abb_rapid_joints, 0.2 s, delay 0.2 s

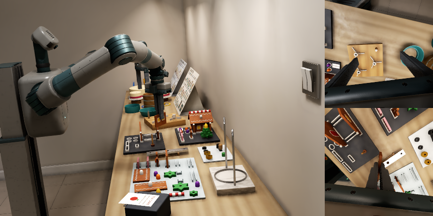R joints 121 24 -119 102 -64 71 22, 586 -107 181, 0 -1 -100, 69 -72 0, 7. L joints 115 65 -101 101 -78 99 -128, 553 451 225, 0 0 -100, -28 96 0, 128. Torso joints 609. Base. Camera 411 -1873 643, 10 97 -23, 99 -13 -8
T_ROB_R: MoveAbsJ [121.1,24.3,-119.3,101.9,-64.3,71.1,21.9], vmax, fine, tool0;
T_ROB_R: g_MoveTo 6.7;
T_ROB_L: MoveAbsJ [114.8,65.5,-101.2,100.9,-77.8,99.3,-128.4], vmax, fine, tool0;
T_ROB_L: g_MoveTo 128.0;
Set_torso [608.9];
Set_base [0.0,0.0,0.0];

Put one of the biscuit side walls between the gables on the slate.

T_ROB_R: MoveAbsJ [123.2,13.6,-119.2,98.8,-58.8,68.4,43.5], vmax, fine, tool0;
T_ROB_R: g_MoveTo 5.8;
Set_base [0.0,0.1,0.0];
